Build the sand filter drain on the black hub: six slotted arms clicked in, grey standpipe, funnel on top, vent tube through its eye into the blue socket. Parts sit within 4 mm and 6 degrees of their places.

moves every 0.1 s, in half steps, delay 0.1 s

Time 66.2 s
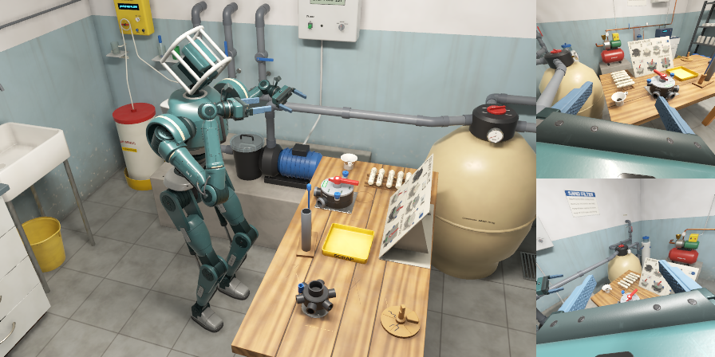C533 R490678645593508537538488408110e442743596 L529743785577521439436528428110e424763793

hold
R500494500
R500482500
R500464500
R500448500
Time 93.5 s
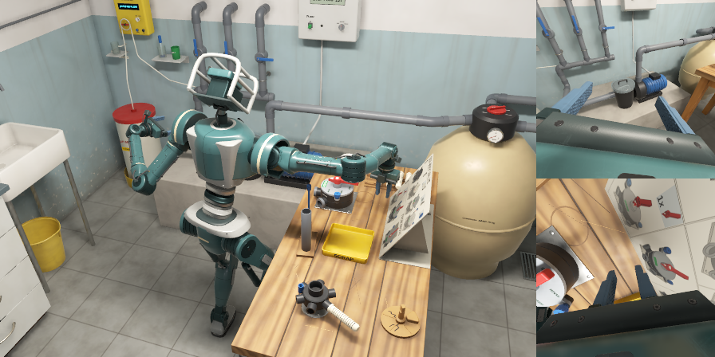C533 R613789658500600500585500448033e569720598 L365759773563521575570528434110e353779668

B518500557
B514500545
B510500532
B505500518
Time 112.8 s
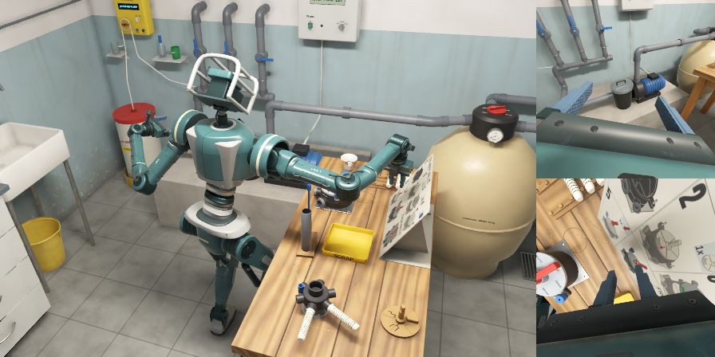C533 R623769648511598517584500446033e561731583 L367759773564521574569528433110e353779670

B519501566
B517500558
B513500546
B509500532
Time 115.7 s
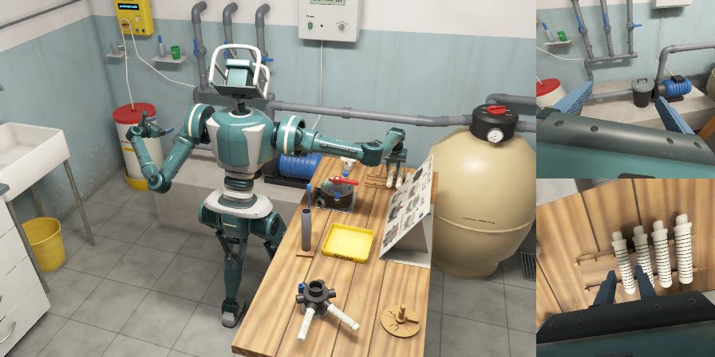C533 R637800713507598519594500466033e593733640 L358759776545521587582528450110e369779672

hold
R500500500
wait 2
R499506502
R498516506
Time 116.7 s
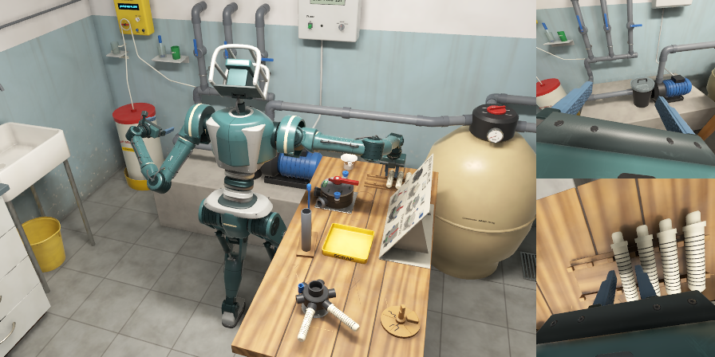C533 R637807715507598520594500466033e594728644 L358759776545521587582528450110e369779672

R500526500e506490516
R500518500
R500508500
hold
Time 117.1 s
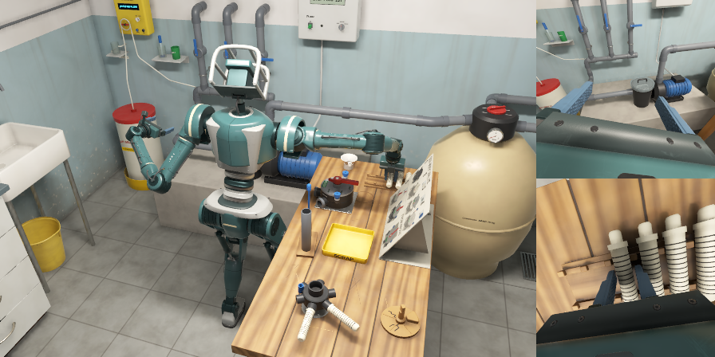C533 R637812715507598520594500467033e595725648 L358759776545521587582528451110e369779672

hold
R500500500500500500467
hold
hold
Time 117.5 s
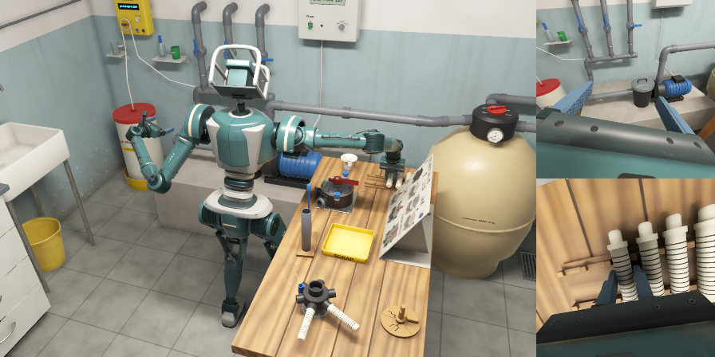C533 R637813715507598521594500467025e595725648 L358759776545521587582528450110e369779672

hold
hold
R500492500
R500478500
R499458502
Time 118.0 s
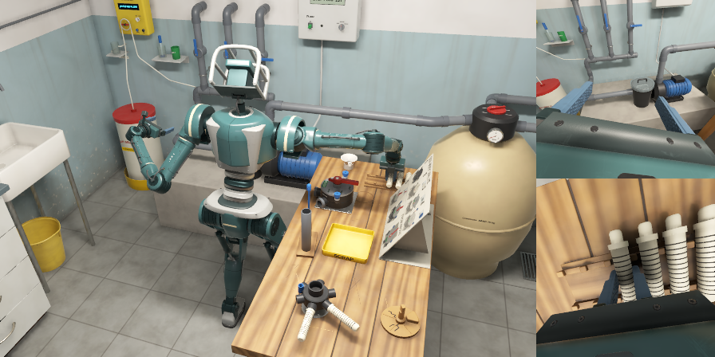C533 R637812715507598521594500467024e595725648 L358759776545521587582528450110e369779672

R499440504
R499422502e491534471
R499410502
R502404501
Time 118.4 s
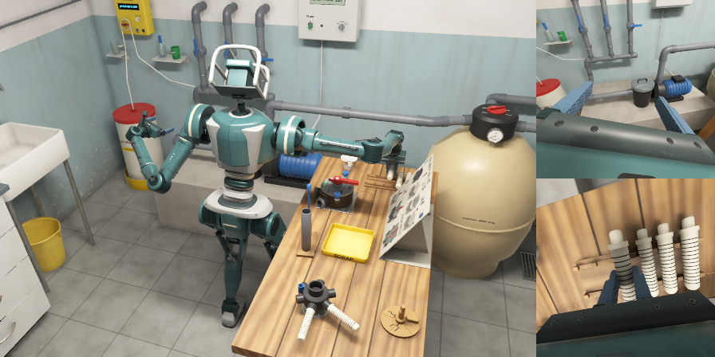C533 R637799715507597521594500467024e593732641 L358759776545521587582528450110e369779672

R501402502
R501402502
R501402502
R501404502
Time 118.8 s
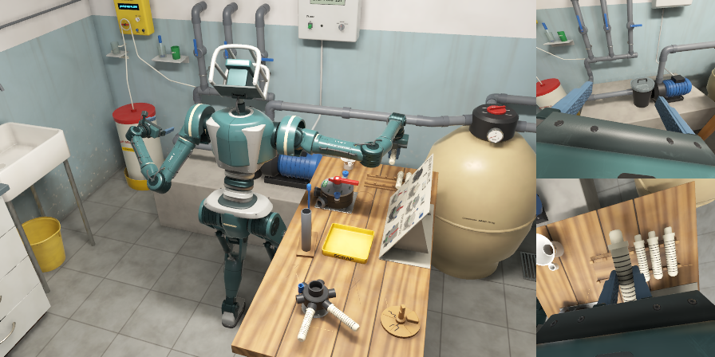C533 R637778715507598521594500467024e593733640 L358759776545521587582528450110e369779672

R502412501
R500434500
R500456500
R500480500
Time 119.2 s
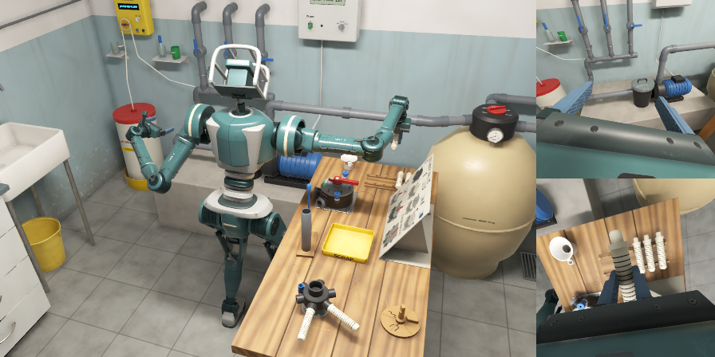C533 R637760715507598521594500467024e594728643 L358759776545521587582528451110e369779672

hold
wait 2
R500500500
B498501496
B493502486
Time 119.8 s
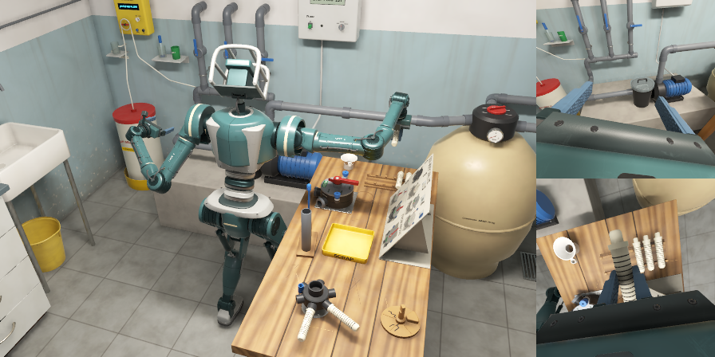C533 R636757715507598521594500467024e594727643 L358759776545521587582528450110e369779672

B487505472
B481507457
B476510445
B471512436
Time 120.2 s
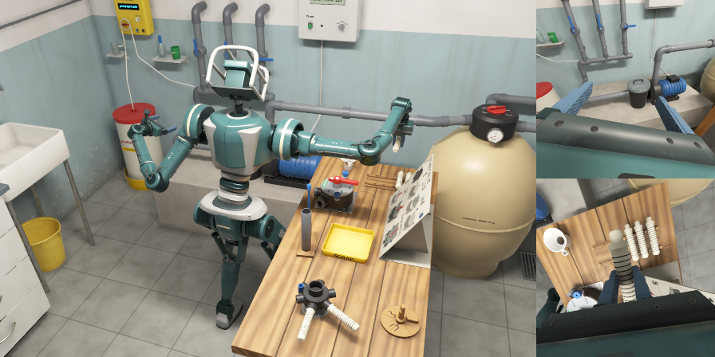C533 R635757698509598520591500460024e587726629 L363759780552521583578528444110e365779675

B469513430
B468513428
B469513429
B471512434
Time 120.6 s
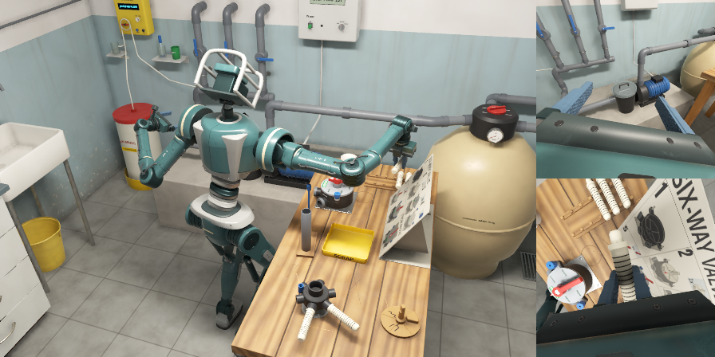C533 R626757652513598518581500442024e565727595 L376759789568521571565528429110e357779685

B475511442
B480508453
B485506466
B492503481
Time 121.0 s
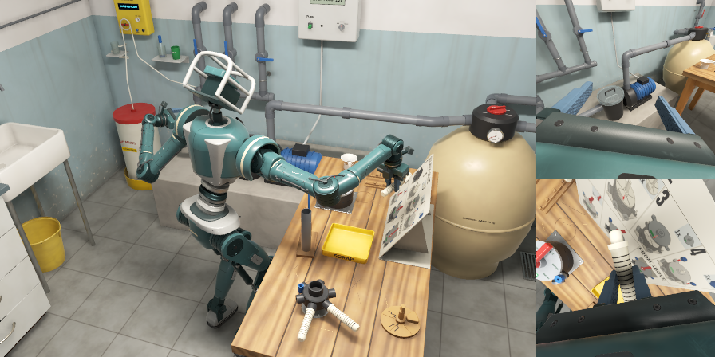C533 R610757615516598516570500428024e540727569 L388759794579520558552528419110e352779695

B496499494
B495491501
B490483501
B486477500
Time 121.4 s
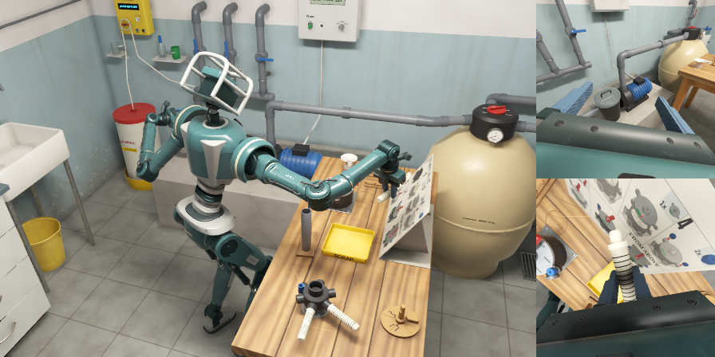C533 R607757607516598514567500426024e535726563 L391759793581521555549528417110e351779695

B485477500
B487481500
B493489500
hold
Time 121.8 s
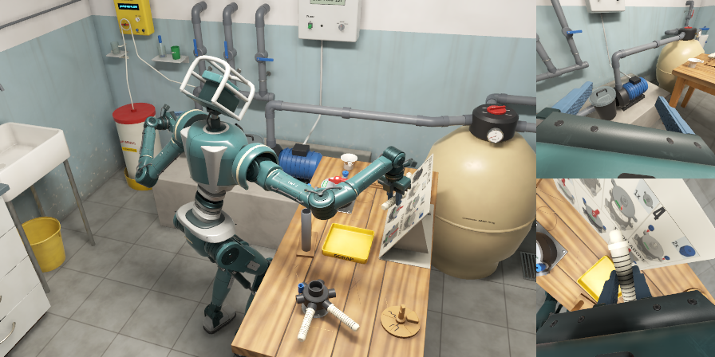C533 R609757596516598515567500426024e537727553 L393759782581521555549528417110e353779684

hold
hold
hold
hold
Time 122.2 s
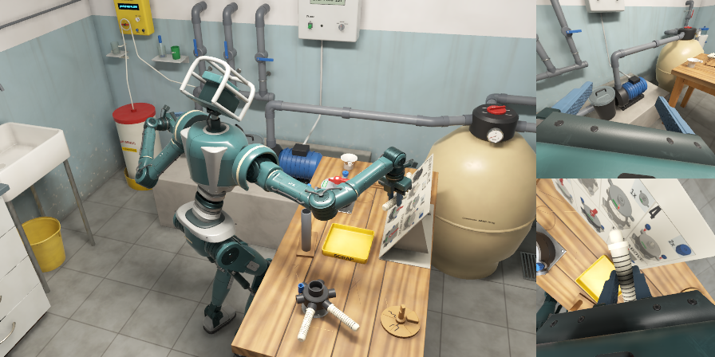C533 R609757595516598515567500426024e537726552 L393759781581521555549528417110e353779684

hold
hold
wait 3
R501498498
hold
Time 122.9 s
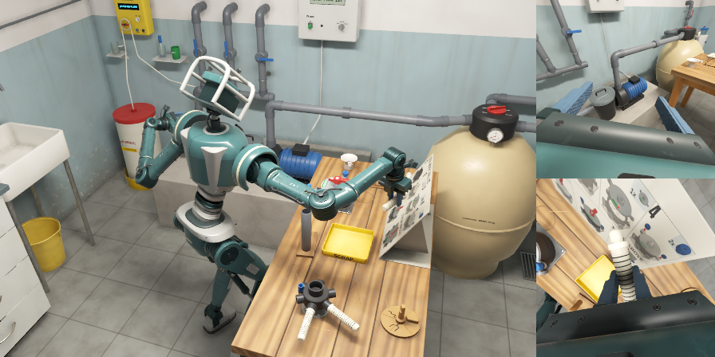C533 R609757595516598515567500426024e537726552 L393759781581521555549528417110e353779684

hold
R499502498
R494510490e494514492
R487524480e481520485 Le501498498
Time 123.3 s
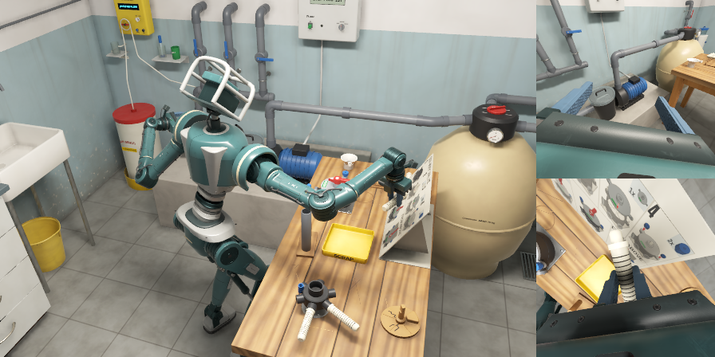C533 R609757594516598515567500426024e537727552 L393759781581521555549528417110e353779684

R475542462500502500500e468536473
R463558443498504499500e453552465
R456560433497508497500
R450556431495510497500
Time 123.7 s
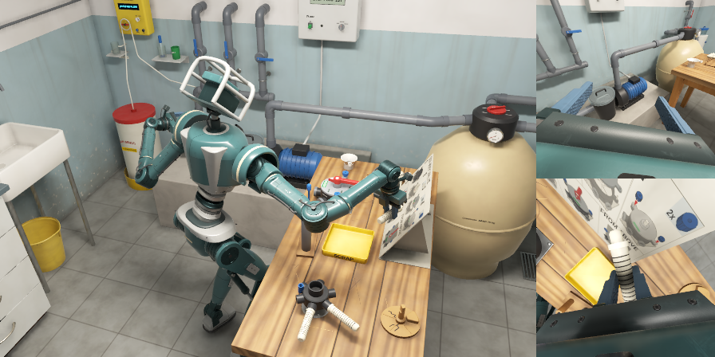C533 R603767585517598514566499425024e530735546 L393759781581521555549528417110e353779684

R442550429495510497500
R438544428495512497500
R434536427495512497500
R430530428495512497500
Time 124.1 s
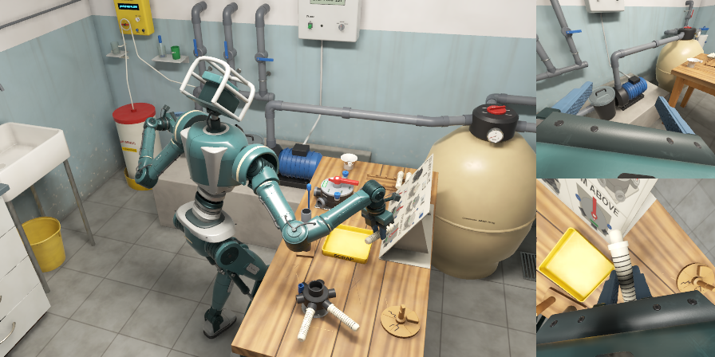C533 R590778569521597508559494419024e514749540 L393759781581521555549528417110e353779684

R426522427494512498500
R424516428492512498500
R421510430492512498500
R419508431492514498500
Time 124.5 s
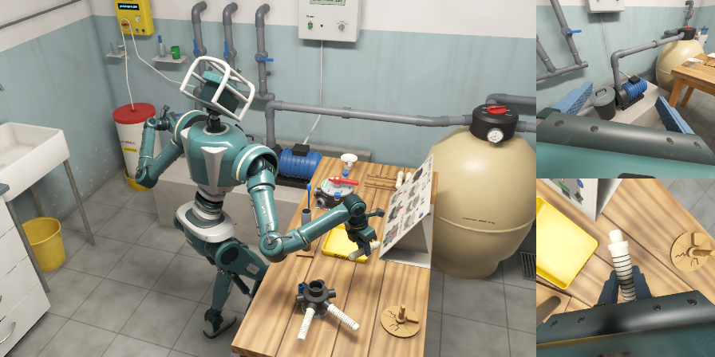C533 R574782553524597501551488415024e495759538 L393759781581521555549528417110e353779684

R418504433495514497500
R418500435495512497500
R415496439494512498500
R412494440492512498500
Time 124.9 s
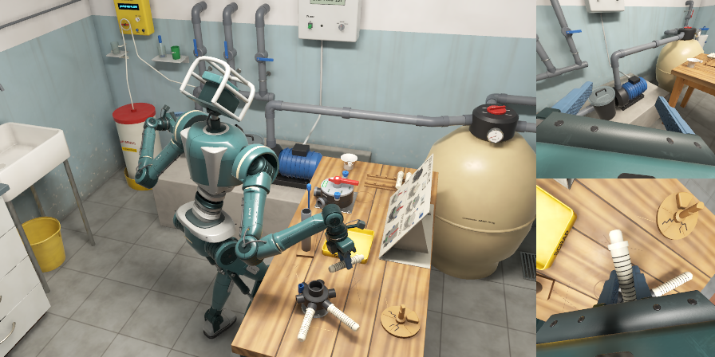C533 R556783539527596495542483411024e475763540 L393759781581521555549528417110e353779684

R412494442492512498500
R409494443494514498500
R409496445494514498500
R408498449492512498500
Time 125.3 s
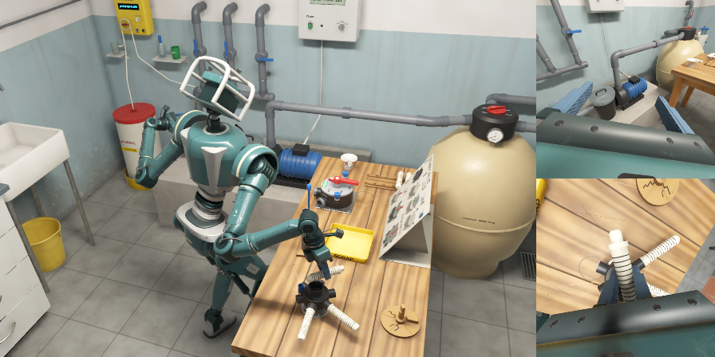C533 R536782526528595487533478408024e457763545 L393759781581521555549528417110e353779684

R407502453492512500500
R405508459494512500500e442522555
R406520465494512498500e456542567
R410532474494512498500e452536572
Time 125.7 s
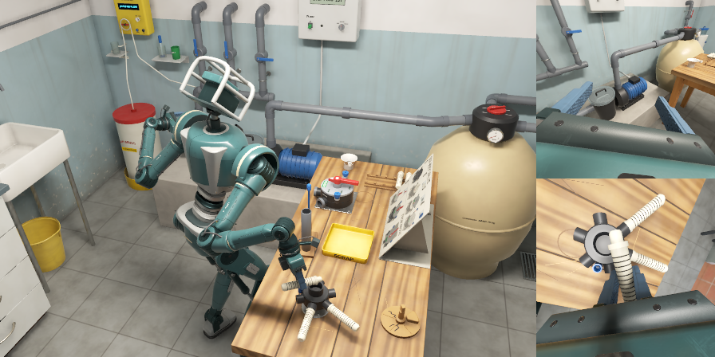C533 R516783516527594480524473407024e441765555 L393759781581521555549528417110e353779684

R418548489494510500500e452526574
R432562501496506501500e459524576
R449572512498504499500e467522572
R464576520e464502561
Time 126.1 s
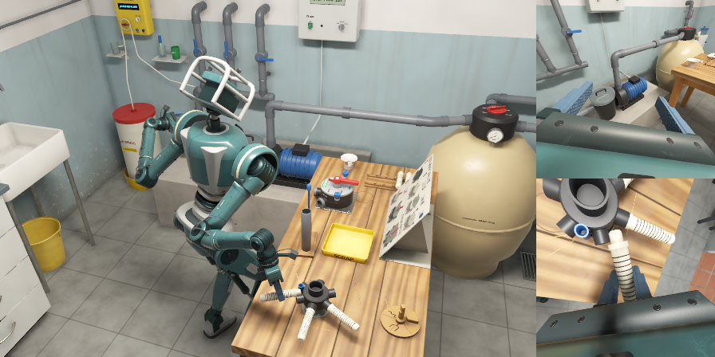C533 R499794514526593474518469407024e432771571 L393759781581521555549528417110e353779684

R478562519e465484540
R488540515e474478522
R494520509e485486509
hold
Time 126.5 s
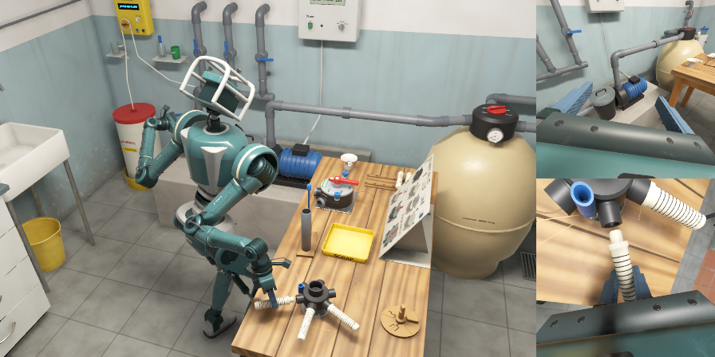C533 R495806518526593474517469407024e425770581 L393759781581521555549528417110e353779684

hold
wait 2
R507500498
R515502498
R522502502500498500500
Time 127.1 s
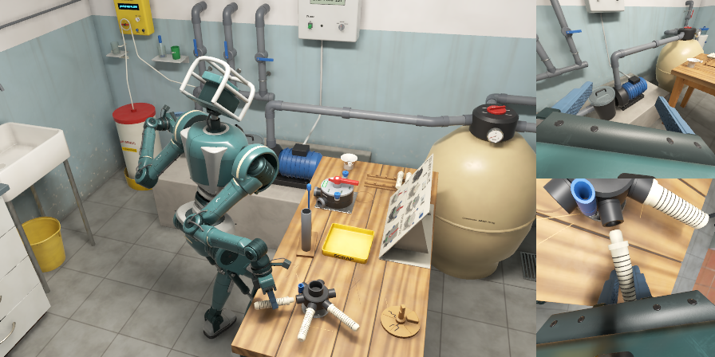C533 R495806518526593474517469407024e424769580 L393759781581521555549528417110e353779684

R526502505
R527500507501498498500
R527498507
R527500507501498496500
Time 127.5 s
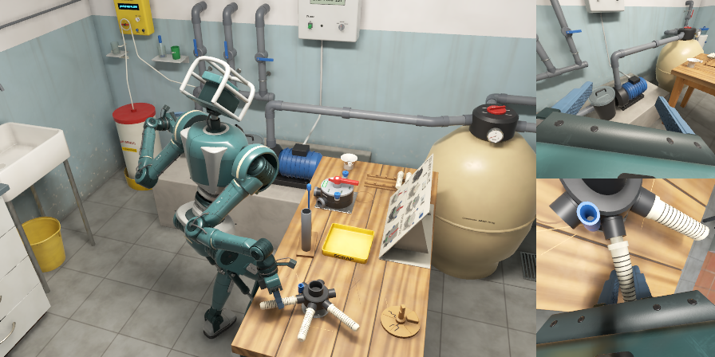C533 R501807518527593474518469407024e427771578 L393759781581521555549528417110e353779684

R531498508500496492500
R539498510501494490500
R541498511501494490500
R543498511501492488500
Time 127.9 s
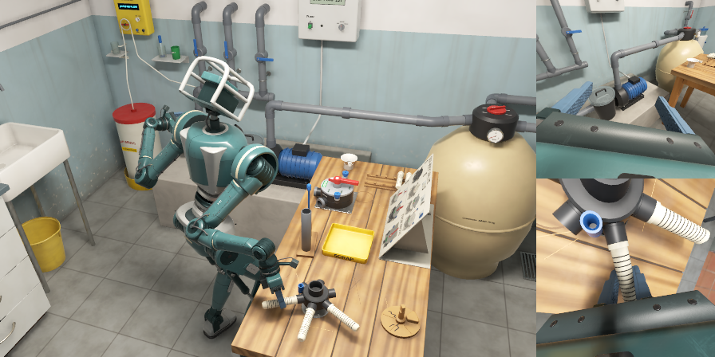C533 R502807519526593475518469406024e428771577 L392759781581520555549528417110e353779684

R539498510501492490500
R528498505500496492500
R516498502499498496500
R506498500499498498500e505510505
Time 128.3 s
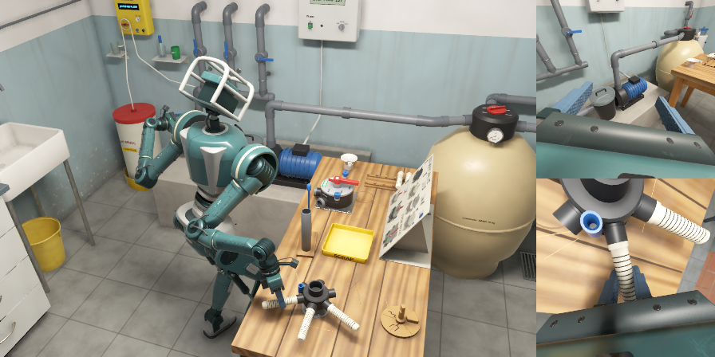C533 R502807519526593475518469406024e428771577 L392759781581520555549528417110e353779684

R499498498500500500500e508514508
R497498497e507510504
R499498498498500501500
hold
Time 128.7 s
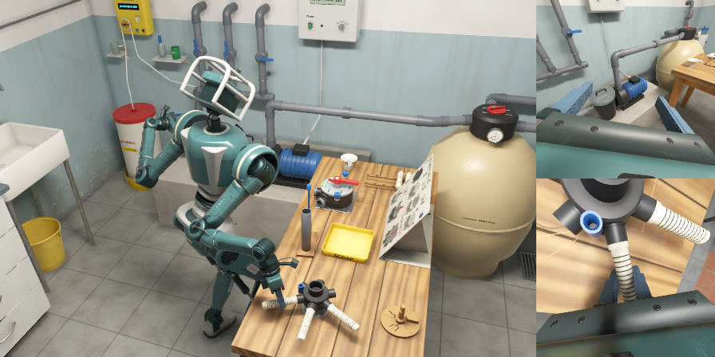C533 R502807519526593475518469407024e429773578 L393759781581521555549528417110e353779683

hold
R497498497499500502510
R497498497499500502509
hold
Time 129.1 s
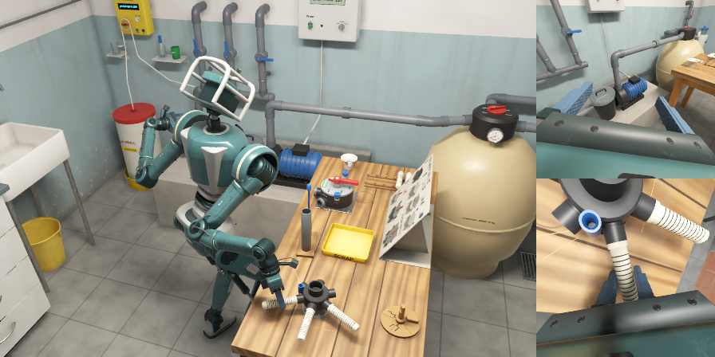C533 R501807518526593475518470406033e429773578 L393759781581521555549528417110e353779684

hold
hold
R498492501
R495480505
R497464512e496494499
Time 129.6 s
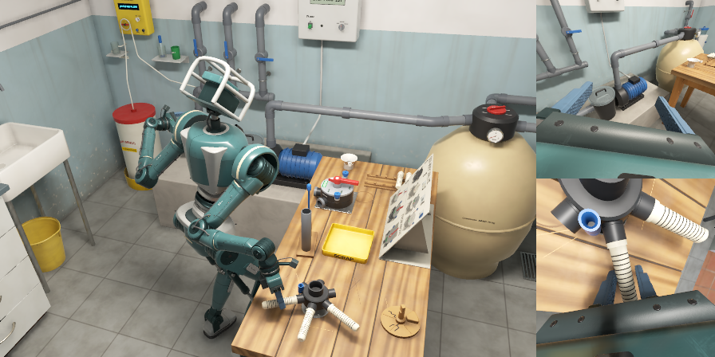C533 R501806519526593474518469407033e428773577 L393759781581521555549528417110e353779684

R503450519501498498500e503500495
R524440527505492497500e518506478
R545438532507488498500e528500456
R567442538509486498500
